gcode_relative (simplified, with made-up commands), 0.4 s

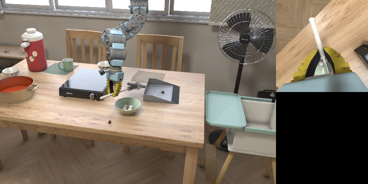R 633 -34 132, 18 -9 -98, -44 -90 0, 10. Base. Camera 1860 351 819, -87 -18 -46, -20 98 0

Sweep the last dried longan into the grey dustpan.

G91 G1 X47.9 Y-98.5 Z12.4 A-1.8 B-3.0 C-23.1 S3.7
